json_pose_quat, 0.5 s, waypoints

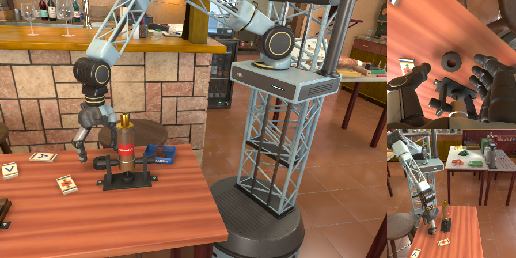R 795 -78 61, 0 0 -100, -100 -10 0, 98, tips 0 -61 176, 30 59 178, 0 60 178, -30 59 178. Camera 1057 771 570, -55 -71 -43, -80 59 6
{"arm": {"position": [0.795, -0.078, 0.061], "rotation": [0.001, 0.740, -0.673, -0.002], "gripper": 0.098, "thumb": [0.000, -0.061, 0.176], "index": [0.030, 0.059, 0.178], "middle": [0.000, 0.060, 0.178], "ring": [-0.030, 0.059, 0.178]}}

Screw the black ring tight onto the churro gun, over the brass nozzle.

{"arm": {"position": [0.796, -0.079, 0.059], "rotation": [-0.001, 0.740, -0.673, 0.000], "gripper": 0.099, "ring": [-0.030, 0.060, 0.178]}}
